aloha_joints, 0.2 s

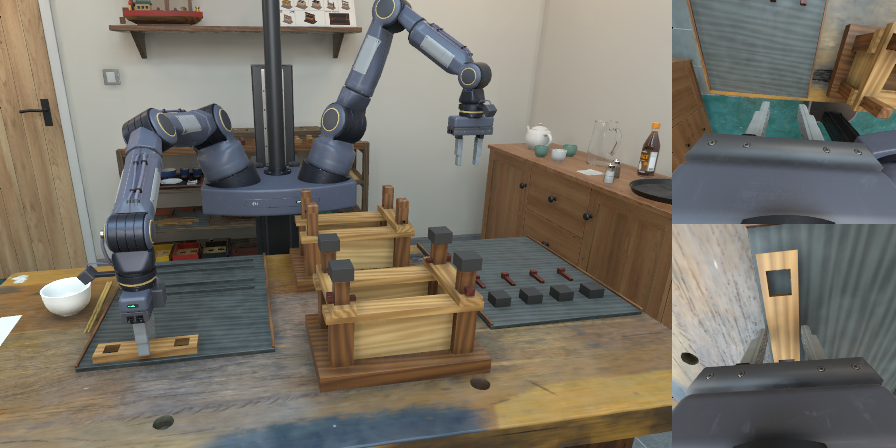R joints 14 79 9 34 -32 65 90, 667 -300 37, 0 0 -100, -100 -1 0, 48. L joints 34 6 -12 102 -15 58 -39, 296 503 282, 0 0 -100, 0 -100 0, 40. Torso joints 568. Base. Camera 1521 -78 562, -93 16 -34, 17 98 0
[0.589, 0.097, -0.214, 1.786, -0.254, 1.016, -0.689, 0.36, 0.251, 1.381, 0.159, 0.599, -0.550, 1.141, 1.566, 0.44, 0.568, 0.000, 0.000, 0.000]

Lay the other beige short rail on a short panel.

[0.589, 0.097, -0.214, 1.786, -0.254, 1.016, -0.689, 0.36, 0.254, 1.404, 0.155, 0.584, -0.550, 1.129, 1.563, 0.44, 0.568, 0.000, 0.000, 0.000]
